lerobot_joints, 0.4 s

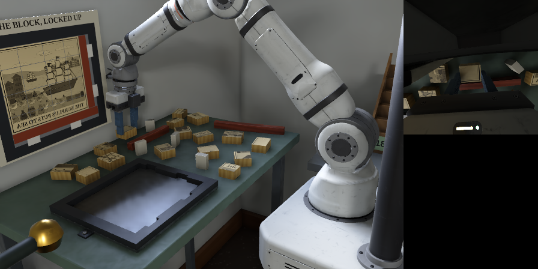R joints -8 37 83 0 55 5, 685 90 50, 8 1 -100, 6 -100 0, 47. Torso joints 359. Base. Camera -201 803 461, 60 -71 -37, -78 -63 -4
{"j1.pos": -8.4, "j2.pos": 37.3, "j3.pos": 82.6, "j4.pos": -0.4, "j5.pos": 55.3, "j6.pos": 5.0, "grip.pos": 43, "t1.pos": 359.2, "forward.pos": 0.0, "left.pos": 0.0, "turn_left.pos": 0.0}

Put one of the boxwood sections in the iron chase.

{"j1.pos": -11.5, "j2.pos": 33.0, "j3.pos": 81.5, "j4.pos": -0.7, "j5.pos": 61.7, "j6.pos": -9.1, "grip.pos": 34, "t1.pos": 359.2, "forward.pos": 0.2, "left.pos": 0.0, "turn_left.pos": 0.0}
